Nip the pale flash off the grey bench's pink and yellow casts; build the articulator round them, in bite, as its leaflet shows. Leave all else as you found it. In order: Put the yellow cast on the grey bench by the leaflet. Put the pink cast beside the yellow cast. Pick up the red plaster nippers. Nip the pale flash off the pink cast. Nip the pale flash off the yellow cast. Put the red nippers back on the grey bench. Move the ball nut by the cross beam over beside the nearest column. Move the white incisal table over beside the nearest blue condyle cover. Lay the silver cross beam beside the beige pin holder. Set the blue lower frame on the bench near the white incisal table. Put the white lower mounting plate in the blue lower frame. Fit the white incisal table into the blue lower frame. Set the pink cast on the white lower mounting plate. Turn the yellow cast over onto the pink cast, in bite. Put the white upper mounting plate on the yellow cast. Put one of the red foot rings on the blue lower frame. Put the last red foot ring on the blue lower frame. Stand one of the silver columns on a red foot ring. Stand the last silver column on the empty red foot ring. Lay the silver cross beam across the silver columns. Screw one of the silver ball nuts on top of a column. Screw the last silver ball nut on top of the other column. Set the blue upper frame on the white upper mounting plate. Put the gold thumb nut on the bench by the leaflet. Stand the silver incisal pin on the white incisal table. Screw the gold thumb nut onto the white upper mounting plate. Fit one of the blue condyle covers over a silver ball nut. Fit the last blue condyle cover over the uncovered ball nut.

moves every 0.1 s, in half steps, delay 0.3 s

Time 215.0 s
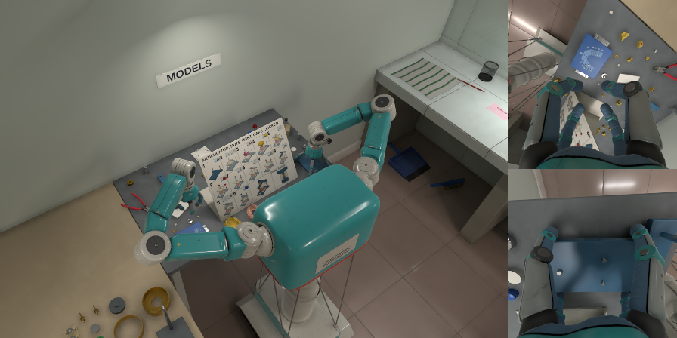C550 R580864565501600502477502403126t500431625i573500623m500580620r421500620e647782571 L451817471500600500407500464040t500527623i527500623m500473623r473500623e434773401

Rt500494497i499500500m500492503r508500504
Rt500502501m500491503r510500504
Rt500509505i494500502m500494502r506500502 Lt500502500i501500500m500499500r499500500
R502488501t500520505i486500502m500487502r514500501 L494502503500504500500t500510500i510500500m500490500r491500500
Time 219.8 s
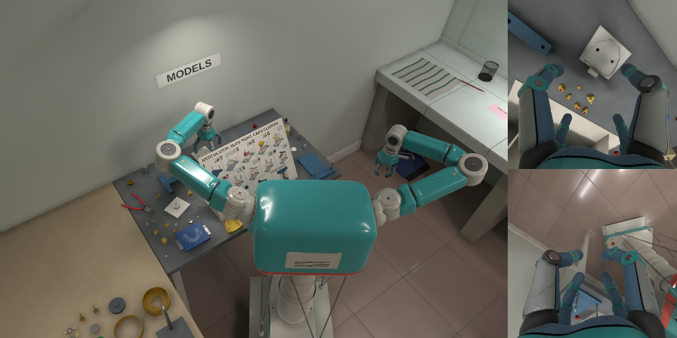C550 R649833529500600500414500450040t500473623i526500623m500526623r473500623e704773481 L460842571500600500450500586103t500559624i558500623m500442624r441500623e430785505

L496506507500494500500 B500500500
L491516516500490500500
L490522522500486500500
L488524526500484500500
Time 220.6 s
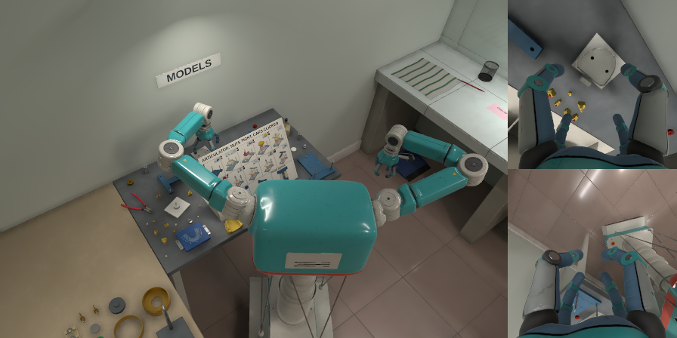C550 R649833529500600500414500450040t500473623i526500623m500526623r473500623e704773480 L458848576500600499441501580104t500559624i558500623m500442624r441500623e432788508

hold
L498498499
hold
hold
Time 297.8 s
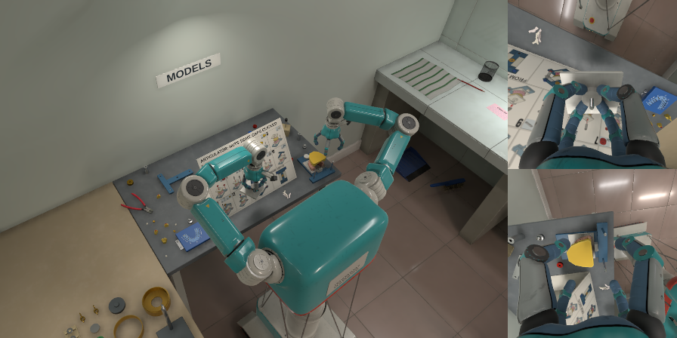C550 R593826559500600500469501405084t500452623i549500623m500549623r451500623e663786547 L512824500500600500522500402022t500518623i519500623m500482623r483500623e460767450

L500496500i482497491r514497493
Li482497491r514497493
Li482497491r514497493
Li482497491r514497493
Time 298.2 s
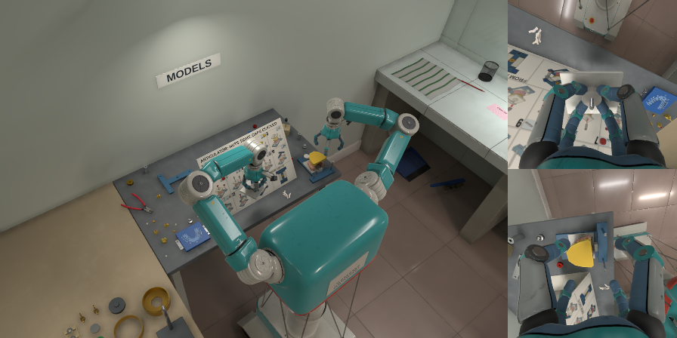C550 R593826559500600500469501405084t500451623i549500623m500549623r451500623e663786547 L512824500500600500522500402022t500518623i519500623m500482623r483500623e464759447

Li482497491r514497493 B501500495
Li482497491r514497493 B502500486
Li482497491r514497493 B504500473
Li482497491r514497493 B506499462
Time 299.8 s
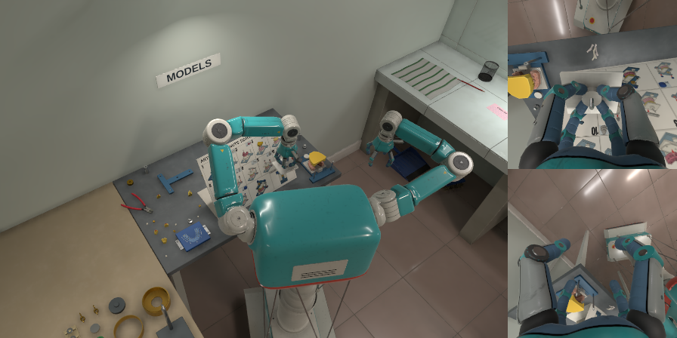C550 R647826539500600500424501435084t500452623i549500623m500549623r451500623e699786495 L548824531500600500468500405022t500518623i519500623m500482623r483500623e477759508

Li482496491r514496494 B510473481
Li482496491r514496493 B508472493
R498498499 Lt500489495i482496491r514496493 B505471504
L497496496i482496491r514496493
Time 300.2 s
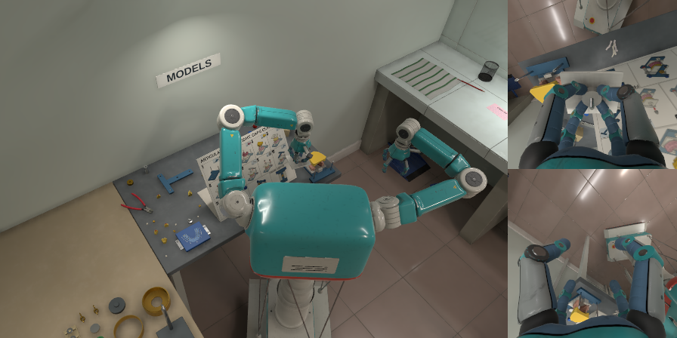C550 R660826529500600500415500448084t500452623i549500623m500549623r451500623e705786475 L561824538500600500453499412022t500518623i519500623m500482623r483500623e488759528

Li482496491r514496493
L500496496i482496491r514496493
Li482496491m499517491r514496493
Li482496491r514496493
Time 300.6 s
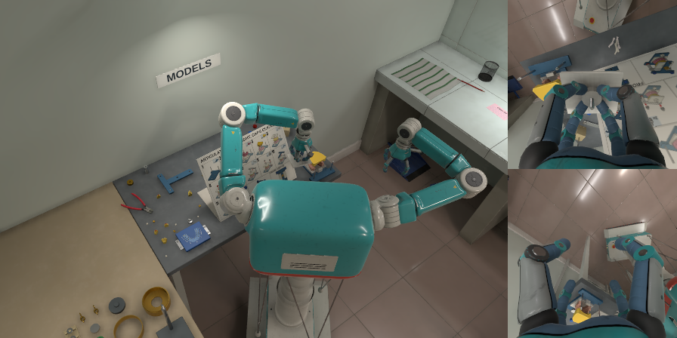C550 R660826531500600500415500448084t500452623i549500623m500549623r451500623e705786475 L561824539500600499453499412022t500518623i519500623m500482623r483500623e490759531

Li482496491r514496493
Li482496491m499516492r514496493
Li482496491m499516492r514496493
Li482496491m499516492r514496493
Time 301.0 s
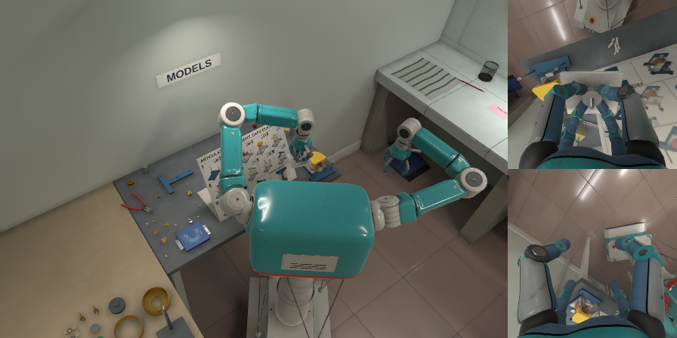C550 R660826531501600500415501448084t500451623i549500623m500549623r451500623e705786475 L561824539500600500453500412022t500518623i519500623m500482623r483500623e489759531

Li482496491m499516492r514496493
L504500502500498500500i482496491m499516492r514496493 B500500500
L514504512500496500500i482496491m499516492r514496493
L527512521500492500500i482496491m499516492r514496493
L539520537500486500500i482496491m499516492r514496493
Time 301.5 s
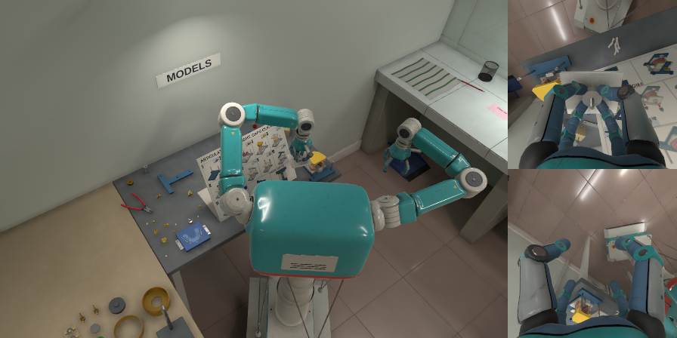C550 R660826531500600500415501448084t500452623i549500623m500549623r451500623e705786475 L561824539500600500453500412022t500518623i519500623m500482623r483500623e490759531

L550526550502484501500i482496491m499516492r514495493
L559530555502482501500i482496491m499516492r514495493
L560530553501480498500i482496491m499516492r514495493
L551526548501482498500i482496491m499516492r514495493
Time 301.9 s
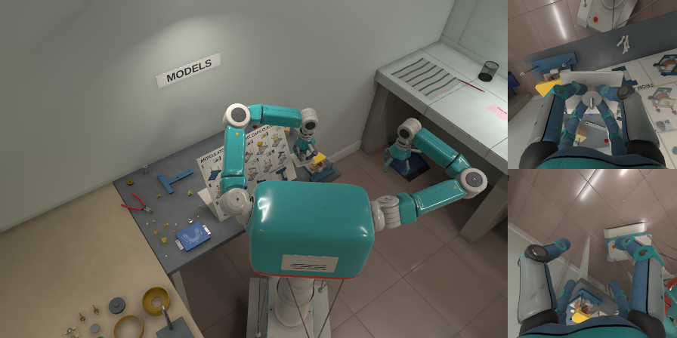C550 R660826530501600500415501448084t500451623i549500623m500549623r451500623e705786475 L566827544500600499459499409022t500518623i519500623m500482623r483500623e496762532

L542520541502486501500i482496491m499516492r514495493
L532514529502490501500i482496491m499516492r514495493
L524508520501492498500i482495491m499516492r514495493
L514504512i482495491m499516492r514495493
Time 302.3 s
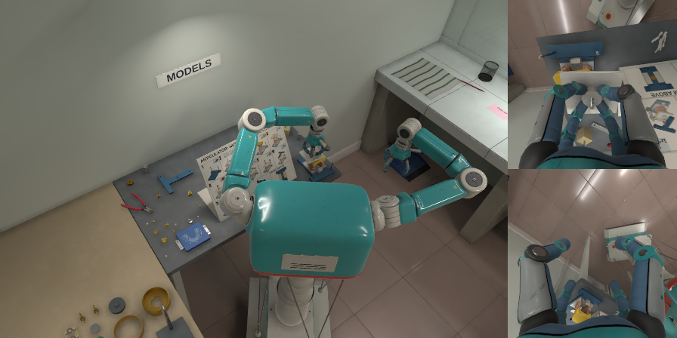C550 R660826531501600500415501448084t500452623i549500623m500549623r451500623e705786475 L579834556500600499472499404022t500518623i519500623m500482623r483500623e510770534

L506502506i482495491m499516492r514495493
L502498501502500501500i482495491m499516492r514495493
Li482495491m499516492r514495493
Li482495491m499516492r514495493
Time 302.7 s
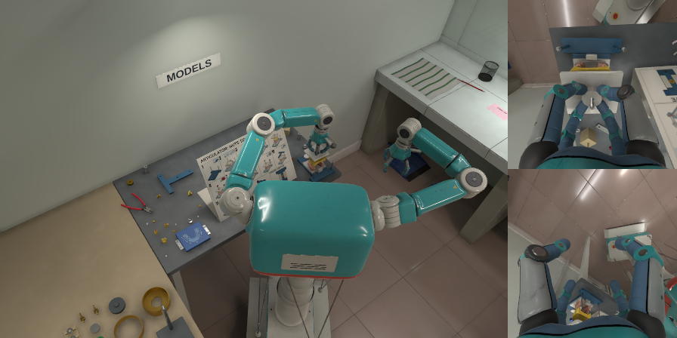C550 R660826531501600500415501448084t500452623i549500623m500549623r451500623e705786475 L584837561500600499478499403022t500518623i519500623m500482623r483500623e518775533

Li482495491m499516492r514495493
Li482495491m499516492r514495493
Li482495491m499516492r514495493
Li482495491m499516492r514495493
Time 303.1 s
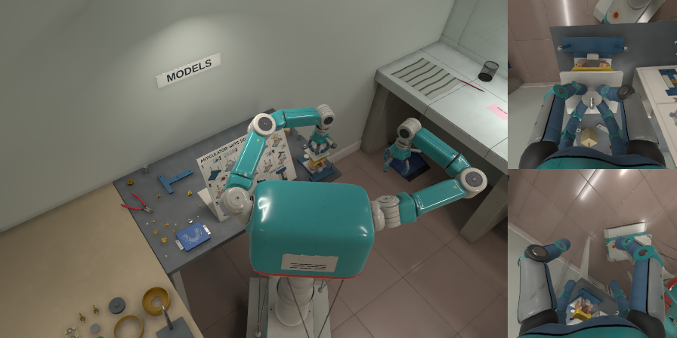C550 R660826531500600500415501448084t500451623i549500623m500549623r451500623e705786475 L585838561500600500478500403022t500518623i519500623m500482623r483500623e518775533

Li482495491m499516492r514495493
L499500497i482495491m499516493r514495493
L499506497500498500500i482495491m499516493r514495493
L499512497t500489494i482495491m499516493r514495493
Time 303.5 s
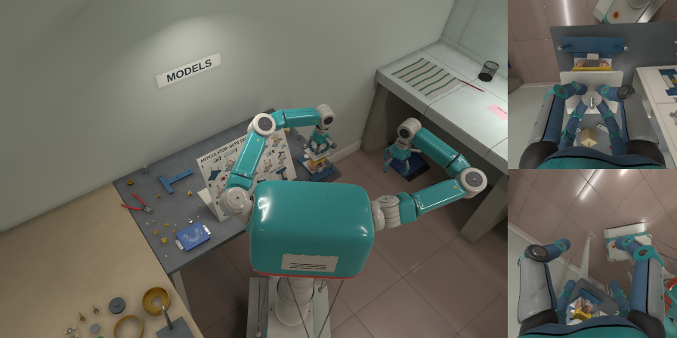C550 R660826531500600500415501448084t500451623i549500623m500549623r451500623e705786475 L585837561500600500478500403022t500518623i519500623m500482623r483500623e518775533

L499518497i482495491m499516492r514495493
L499518497i482495491m499516492r514495493
L501514498i482495491m499516492r514495493
L501510498t500489495i482495491m499516492r514495493
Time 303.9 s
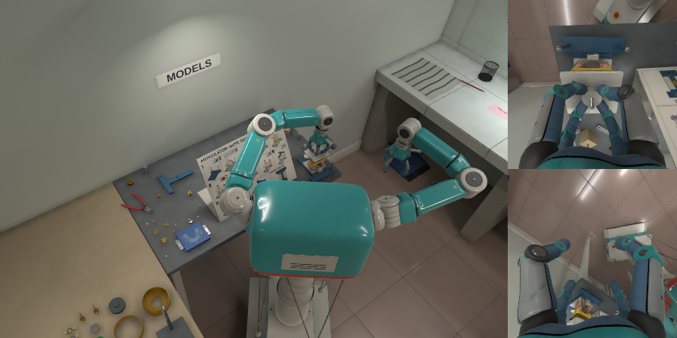C550 R660826531500600500415501448084t500451623i549500623m500549623r451500623e705786475 L584839561500600500479500402022t500518623i519500623m500482623r483500623e518776533

L499506497i482495491m499516492r514495493
L499504497i482495491m499516492r514495493
Li482495491m499515493r514495493
Li482495491m499515493r514495493
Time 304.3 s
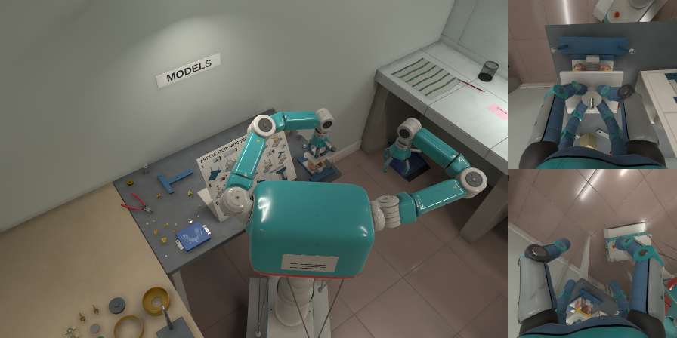C550 R660826531500600500415501448084t500452623i549500623m500549623r451500623e705786475 L585843561500600500479500402022t500518623i519500623m500482623r483500623e518778534

Li483495491m499515493r514495493
Li483495491m499515493r514495493
R504498502500498500500t500505500i493500500m500493500r507500500 Lt500493497i489497495m499509496r509497496
R511498508500492500500t500511500i488500500m500488500r512500500 Lt500499499i498499499m500502499r502499499
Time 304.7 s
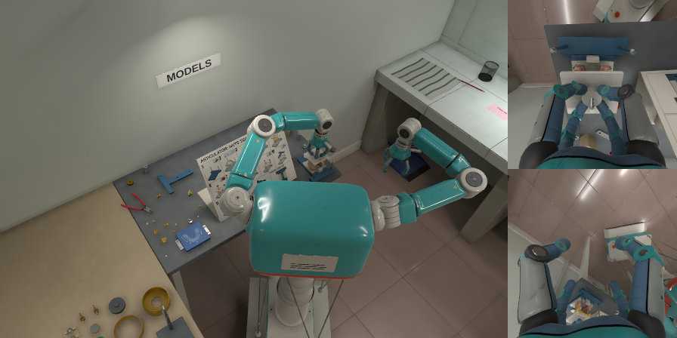C550 R660826531500600500415501448084t500452623i549500623m500549623r451500623e705786475 L584843561500600500479500402022t500518623i519500623m500482623r483500623e518778534

R521500516500484500500i488500500m500488500r512500500 Lt500501500i501500500m500499500r499500500
R531500526500478500500t500511500i488500500m500488500r512500500 Lt500503500i502500500m500498500r498500500
R539500533500472500500t500511500i488500500m500488500r512500500 L501494498t500503500i503500500m500496500r496500500
R545500538499468502500t500511500i488500500m500488500r512500500 L501478498t500506500i506500500m500494500r493500500
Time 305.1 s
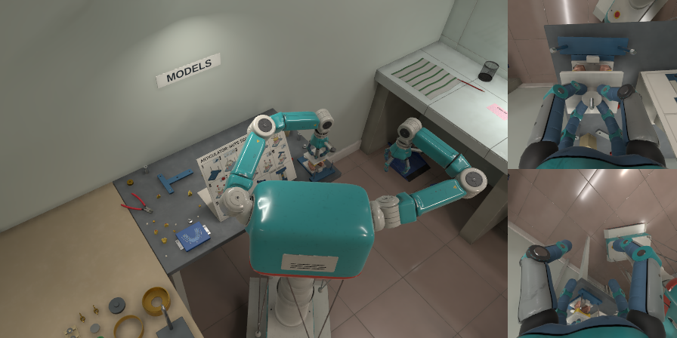C550 R661826531500600500416501446074t500456623i544500623m500544623r457500623e705786476 L584843561500600500479500402023t500518623i520500623m500482623r482500623e518778534

R549502540499464502500t500502500i496500499m500497500r503500500 L496458495m500494500
R549502540500464500500t500506498i490500497m500490497r509500497 L483440489i503500500m500496500e483458493
R547500539503466499500t500504500i497500500m500496500r503500500 L466438479500502500500
R540498535502470501500t500505499i493500498m500493498r507500498 L440450463500506500500
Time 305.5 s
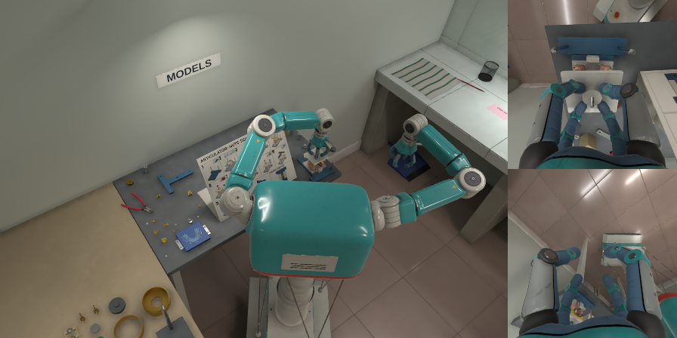C550 R669826539500600500428500430047t500470623i530500623m500530623r471500623e705788477 L585842561500600500479500402031t500523623i523500623m500478623r479500623e518777534

R533498527500474500500t500499501i501500501m500501501r499500501 L419464452498510499500
R524498520501480498500t500501500i497500500m500498500r502500500 L410474447498512499500
R516500513501488498500t500506498i491500497m500491497r509500497 L409478446500512500500
R510500507500492500500t500501500i500500501m500500501r500500501 L411482445499514502500
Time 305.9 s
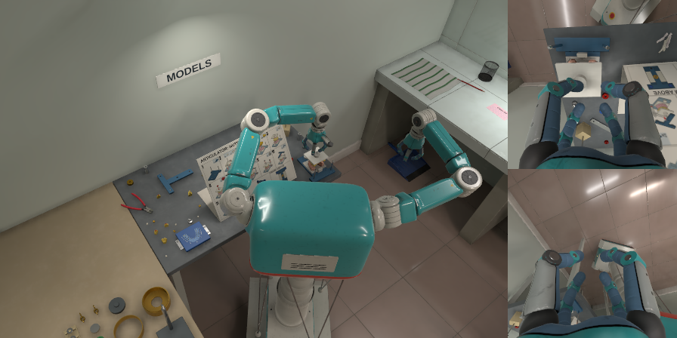C550 R679827548499600500448500415035t500475622i524500622m500524622r476500622e704791481 L577831557500600500477500403038t500526623i526500623m500474623r475500623e509767533

R505498503t500499501i504500501m500504501r496500501 L411484445499514502500e409476478
Rm500506502r494500502 L410486444500514500500e409478471
R501496498 L415486447500514500500e412486469
L425488453499512502500e425494471
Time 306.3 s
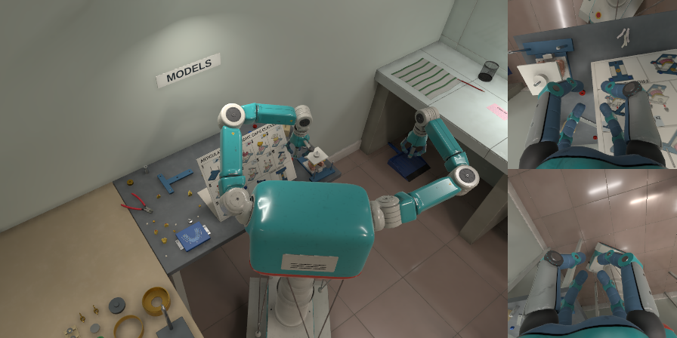C550 R683828551500600500458500409027t500478621i518500621m500519621r481500621e703792484 L557826546500600500467500405038t500526623i526500623m500474623r474500623e487761531

L439490462497510501500e439498474
L453492473
L467494480500504500500
L482496488
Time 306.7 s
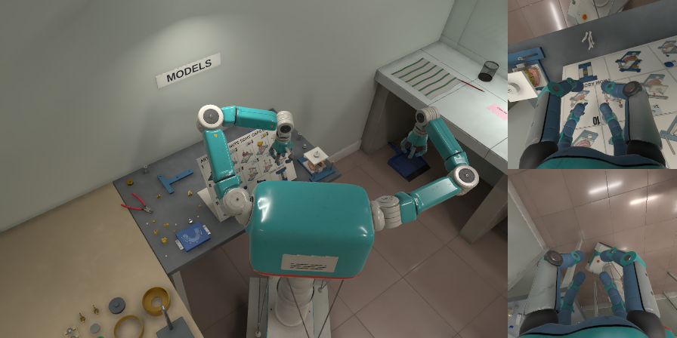C550 R684827551500600500458500409035t500476623i524500623m500524623r476500623e703792484 L539824535500600501458501409038t500526623i526500623m500474623r474500623e468757525

L492496493500502500500
hold
hold
hold
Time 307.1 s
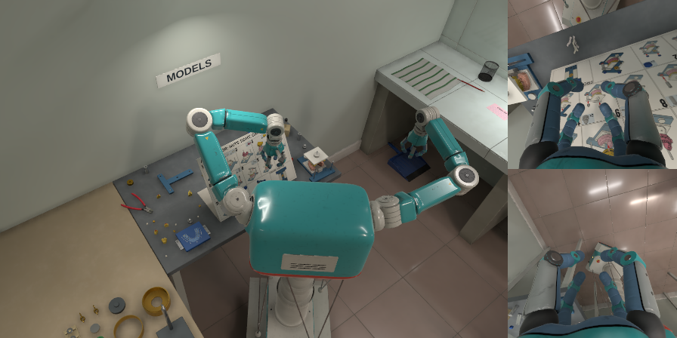C550 R684827551500600500458500409035t500476623i525500623m500524623r476500623e703792484 L531823530501600500455500411038t500526623i526500623m500474623r474500623e460757521

B500500503
B500500510
B499500519
B498501528
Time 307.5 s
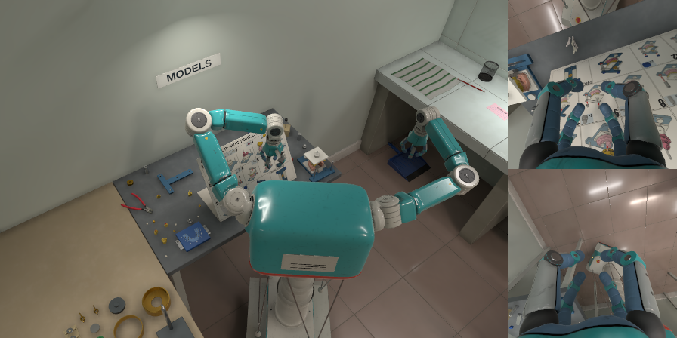C550 R684827551500600500458500409035t500476623i525500623m500524623r476500623e703792484 L531823530501600500454500411038t500526623i526500623m500474623r474500623e459757521

R498496499 L497498496 B498502535
R497498501 B499503543
B498504551
B498505558
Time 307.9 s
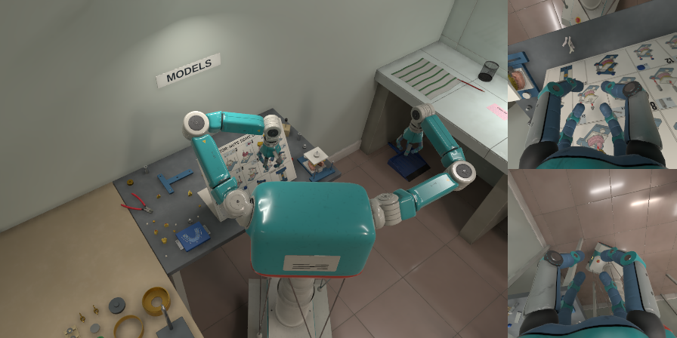C550 R679827557500600500463500407035t500476623i525500623m500524623r476500623e702792490 L528822528500600500459500409038t500526623i526500623m500474623r474500623e457757515

L499496497 B498507563
R499498502500498500500 B497509568
B497510575
R498498499 B497513579
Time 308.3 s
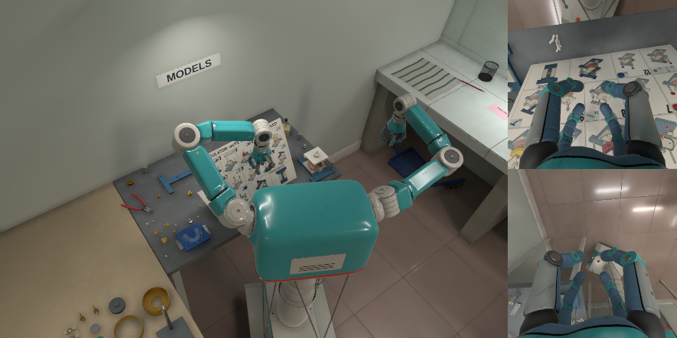C550 R663827572500600500477500403035t500476623i525500623m500524623r476500623e695792510 L518823522500600500473500404038t500526623i526500623m500474623r474500623e449758499

R497498501 B496515579
B494518578
L501498498 B493521579
B493524581
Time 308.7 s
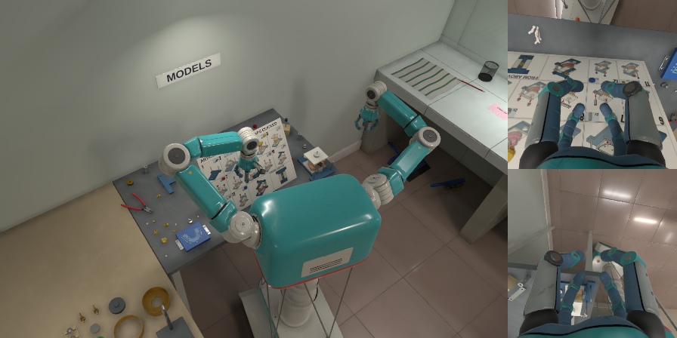C550 R635827592500600500499500400035t500476623i525500623m500524623r476500623e680792538 L504822510500600500494500400038t500526623i526500623m500474623r474500623e442758473

R498498499 L498498499 B493526583
B494529580
B494532577
B495535573
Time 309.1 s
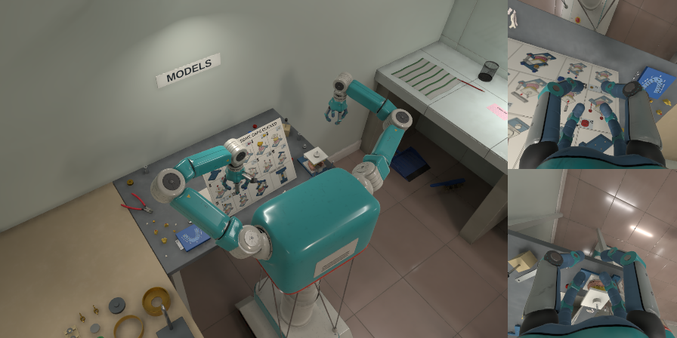C550 R602827605500600500522500403035t500476623i525500623m500524623r476500623e658792563 L493823496500600500517500402038t500526623i526500623m500474623r474500623e441758445

B496537572
B498539571
B501541566
B503543561
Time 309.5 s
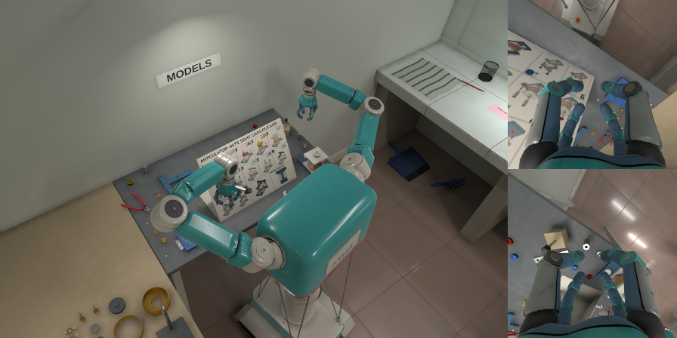C550 R569827610500600500542500409035t500476623i525500623m500524623r476500623e634792581 L486823480500600500538500407038t500526623i526500623m500474623r474500623e447758419

R496498498 B504545543
R502498501 L499498502 B504546522
L505496503 B504548514
R508494498 B503548516
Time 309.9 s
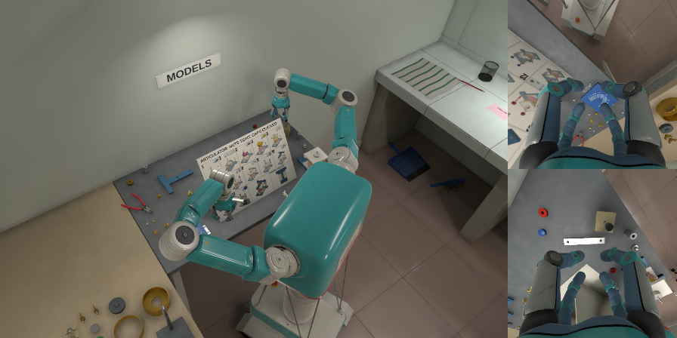C550 R537827608500600500560500420035t500476623i525500623m500524623r476500623e606792593 L483822463500600501556500417038t500526623i526500623m500474623r474500623e457758396

B503549510
R502498501500502500500
hold
R504496497
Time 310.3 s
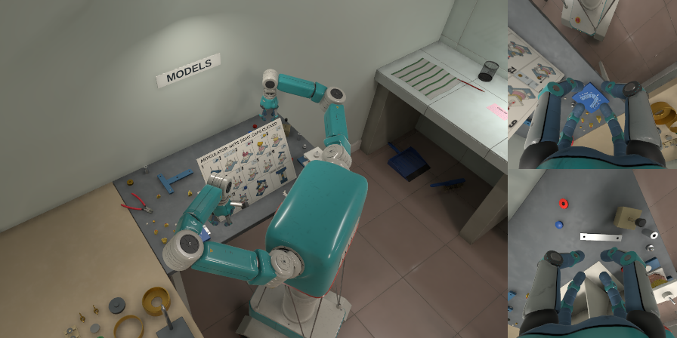C550 R528827607500600500565500424035t500476623i525500623m500524623r476500623e598792595 L482823460500600501561500420038t500526623i526500623m500474623r474500623e459758391

hold
hold
hold
hold
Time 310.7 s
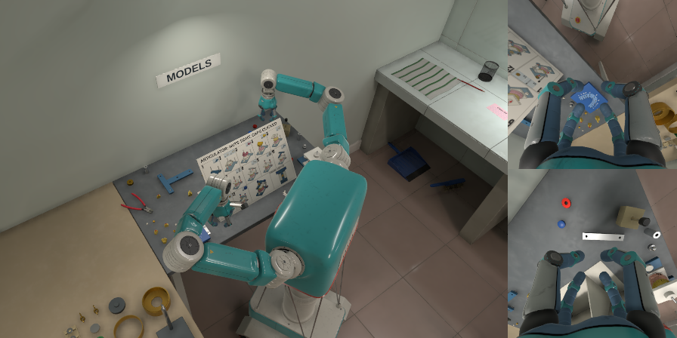C550 R527827606500600500565500424035t500476623i525500623m500524623r476500623e596792596 L482823459500600501561500421038t500526623i526500623m500474623r474500623e460758390

R496506507500508500500 B500500500
R489514517500518500500
R478524520500526500500
R482530533502538501500 L504498502
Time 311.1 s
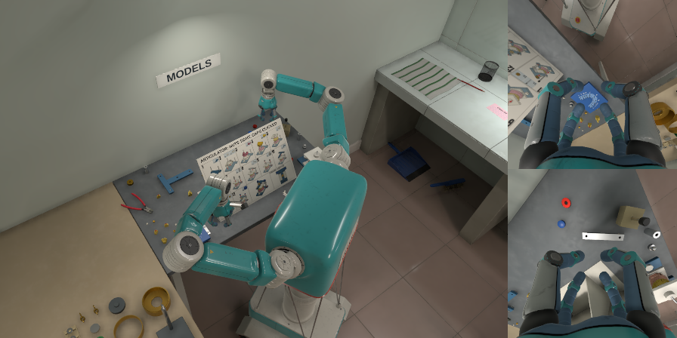C550 R527827607500600500564500423035t500476623i525500623m500524623r476500623e596792596 L482823459500600500561500421038t500526623i526500623m500474623r474500623e460758390

R475540541500544500500 L503498504500502500500
R470542543500546500500
R462544541502548501500 L502496496500500500500
R462544541502546501500 L499498497500498500500
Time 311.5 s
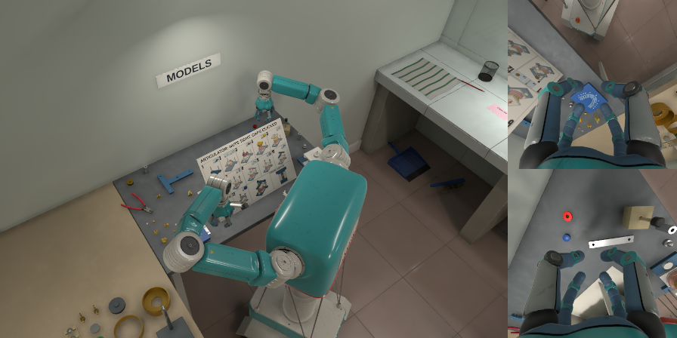C550 R523834613500600500544500410035t500476623i525500623m500524623r476500623e593795596 L482823459500600500561500421038t500526623i526500623m500474623r474500623e460758390

R467538537502540501500
R472530530502536501500
R481524522500528500500
R487516516500518500500
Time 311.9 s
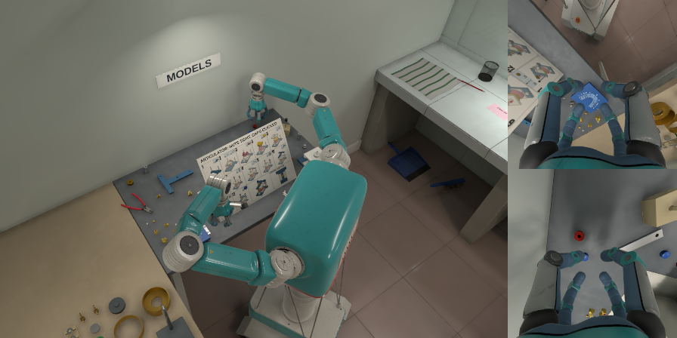C550 R514844622500600499511500401035t500476623i525500623m500524623r476500623e583801596 L481823459500600500561500421038t500526623i526500623m500474623r474500623e460758390

R493508512502512501500
R497502505502506501500
R500500500500502500500
R500498500
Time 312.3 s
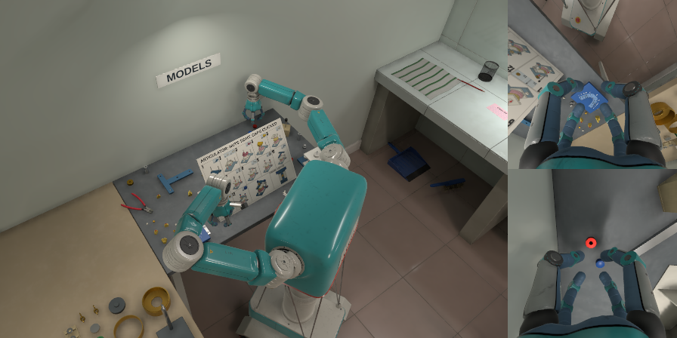C550 R510849627500600500493500400035t500476623i525500623m500524623r476500623e575804595 L481823459500600500561500421038t500526623i526500623m500474623r474500623e460758390

hold
hold
hold
R506508501
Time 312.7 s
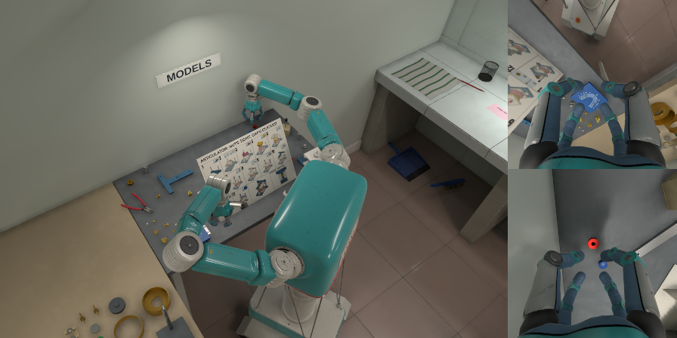C550 R510850628500600500491500400035t500476623i525500623m500524623r476500623e574804594 L481823459500600501561500421038t500526623i526500623m500474623r474500623e460758390

R510520503
R512530507
R511534506
R509536505
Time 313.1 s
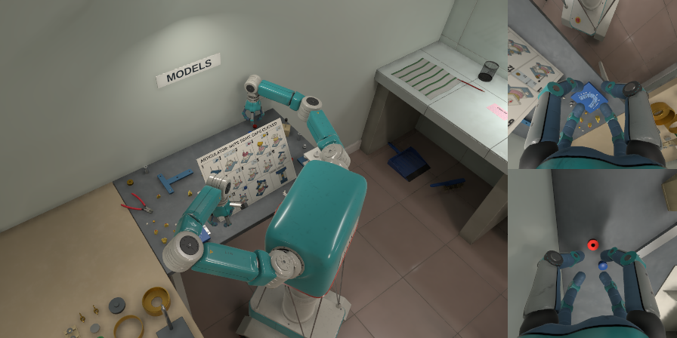C550 R510851628500600500491500400035t500476623i525500623m500524623r476500623e574805594 L481823459500600501561500421038t500526623i526500623m500474623r474500623e460758390

R505536503
R504532500
R503524499
R501516498
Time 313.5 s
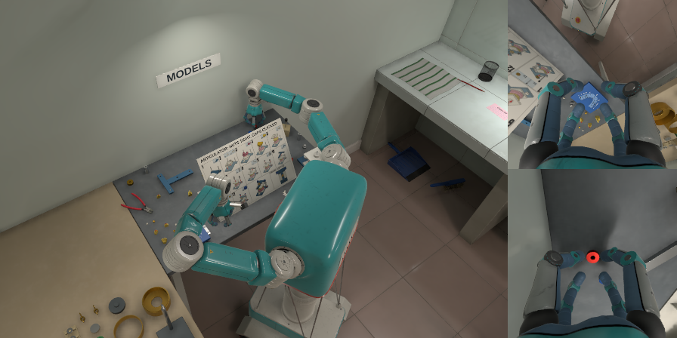C550 R512859629500600500491500400035t500476623i525500623m500524623r476500623e576808595 L481823459500600501561500421038t500526623i526500623m500474623r474500623e460758390

R500508500
hold
R500508500t500499501r499500501 L500498500
Ri500500501
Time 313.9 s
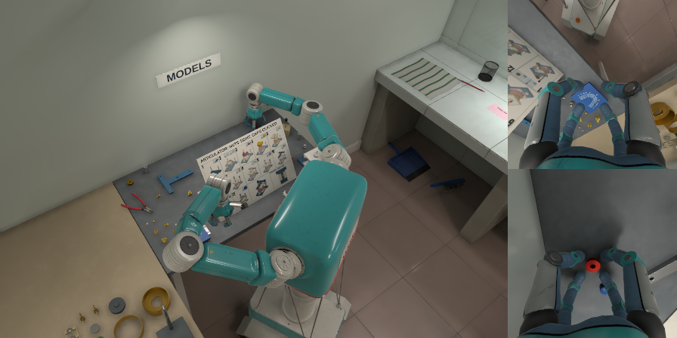C550 R512864629500600500491500400035t500476623i525500623m500524623r476500623e576811594 L482823459500600501561500421038t500526623i526500623m500474623r474500623e460758390

hold
hold
R501506498t500498501r498500501
hold
